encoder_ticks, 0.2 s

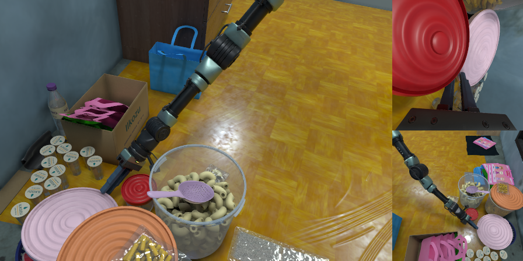R joints 5 36 -49 23 37 -2 86, 661 111 64, 76 23 -61, 59 18 79, 12. Torso joints 20. Camera 656 654 800, -33 -65 -69, -91 40 7
2105,2459,1492,2314,2468,2028,3029,12,20

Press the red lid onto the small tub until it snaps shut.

2105,2459,1493,2314,2467,2027,3029,9,20
